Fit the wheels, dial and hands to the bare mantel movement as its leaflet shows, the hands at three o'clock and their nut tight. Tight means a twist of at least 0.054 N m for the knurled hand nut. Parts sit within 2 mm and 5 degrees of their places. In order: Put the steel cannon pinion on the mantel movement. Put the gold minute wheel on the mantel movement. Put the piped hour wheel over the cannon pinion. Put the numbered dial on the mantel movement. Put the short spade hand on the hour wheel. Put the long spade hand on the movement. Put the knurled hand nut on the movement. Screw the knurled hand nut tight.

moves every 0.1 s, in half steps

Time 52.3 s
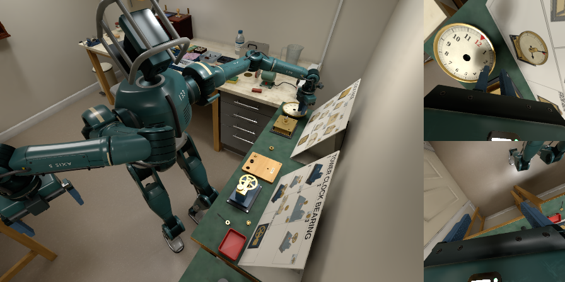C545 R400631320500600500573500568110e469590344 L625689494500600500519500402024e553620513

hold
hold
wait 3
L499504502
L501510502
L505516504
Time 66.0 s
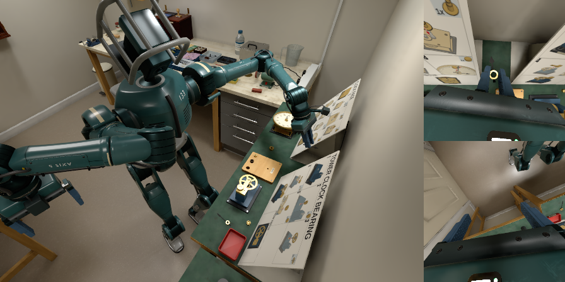C545 R400631320500600500573500568110e469590344 L600661409534587465428500431019e562613499

L498476582500562500500
L498494589500568500500
L498506591502570501500
L497514593502568501500
L495520592500568500500
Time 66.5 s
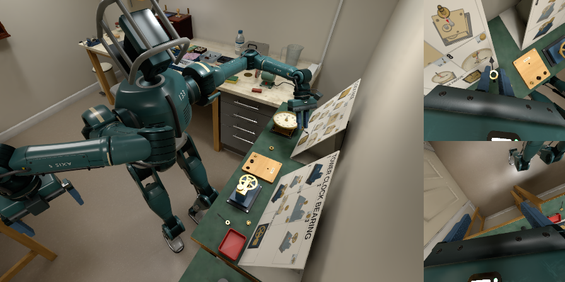C545 R400631320500600500573500568110e469590344 L599661433506588452401500486019e549620517

L495524594500570500500
L497526595501568498500e484514512
L496528596502568499500e493514504
L496528596502568501500e501506498
L496528596500568500500e508494494
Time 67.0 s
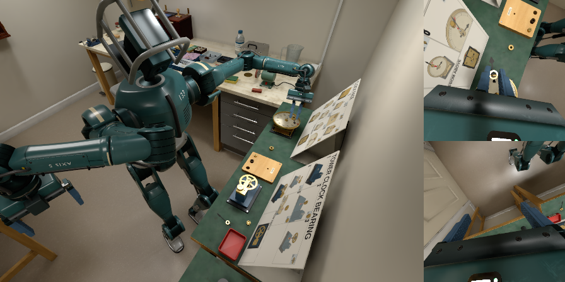C545 R400631320500600500573500568110e469590344 L599668459477587457412500548019e545623521

L497528593500566500500e511492491
L497526578502556499500
L498526562502542499500
L500522537502526499500
L501516519502514501500
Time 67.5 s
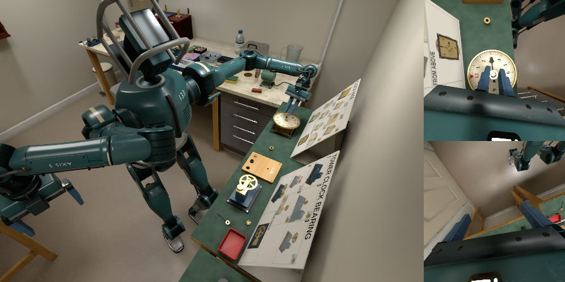C545 R400631320500600500573500568110e469590344 L598674476463588469437501578019e548622519

L500510506
L499506502
L500502500501500498500
hold
hold
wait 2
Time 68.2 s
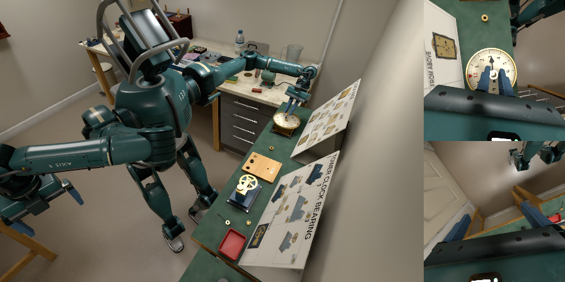C545 R400631320500600500573500568110e469590344 L598676476463588470438500579019e548622519

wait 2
L500502500
L499506498
L499508498
L500510500
L500510500
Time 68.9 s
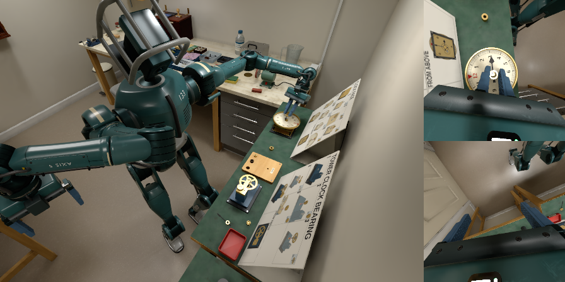C545 R400631320500600500573500568110e469590344 L598678476463588470438500579019e548622519

L500512500
L500512500
L500512500
L500510500
L500510500
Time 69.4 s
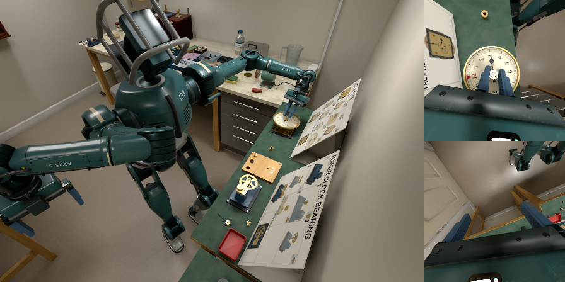C545 R400631320500600500573500568110e469590344 L598681476462588470438500579019e548621518

L500510500
L500512500
L500510500
L500508500
L500506500
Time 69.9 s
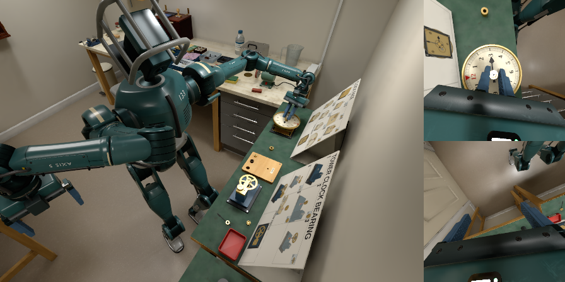C545 R400631320500600500573500568110e469590344 L598683476463588470438500579019e549621518

L500506500
L500506500
L500506500
L500506500
hold
L500500500
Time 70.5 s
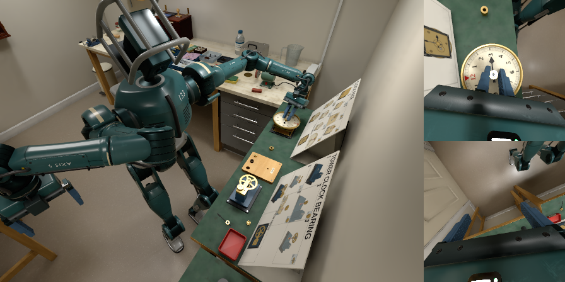C545 R400631320500600500573500568110e469590344 L598684476462588470438500579019e549621518

hold
hold
hold
hold
hold
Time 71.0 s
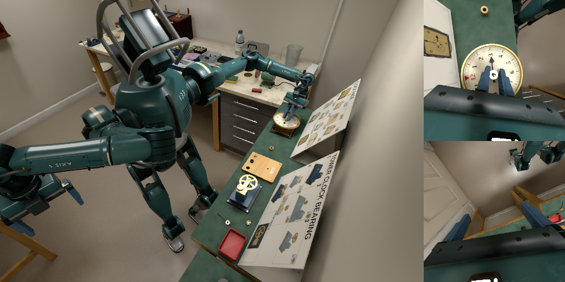C545 R400631320500600500573500568110e469590344 L598684476463588470438500579019e549621518

L502500501500500500510
hold
hold
hold
hold
L500492500
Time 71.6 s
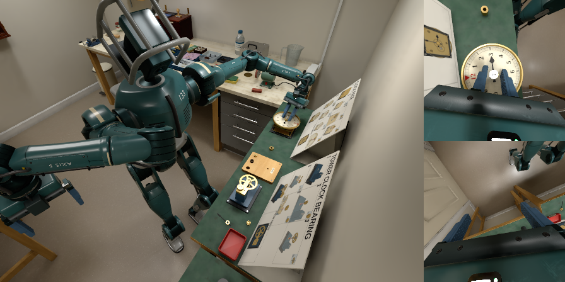C545 R400631320500600500573500568110e469590344 L598684476462588470438500579029e549621518

L500482500501500498504
L500462500507500489500
L499444498516502480500
L492448485526508466500
L484462469533516455500
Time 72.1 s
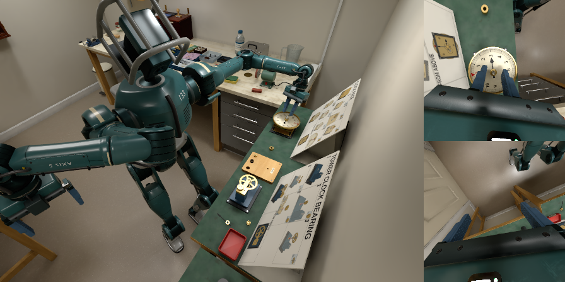C545 R400631320500600500573500568110e469590344 L597673474481597485442501581033e544622522

L470480444530524459500
L455494421521532468500
L443500405511538482500
L436500399502540492500
L435500399500540500500
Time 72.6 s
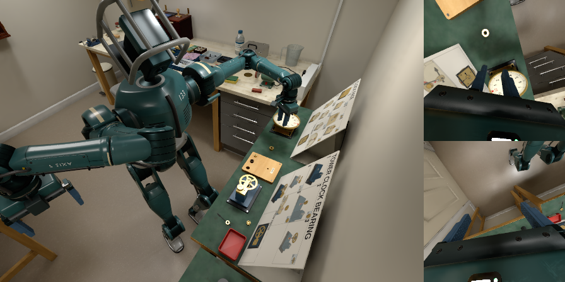C545 R400631320500600500573500568110e469590344 L583671451501600500470500596033e547621520

L433500398499540502500
L433500396499540502500
L433500398499540502500e551478429
L433500398498540501500e549472420
L435498399498540501500e547470411
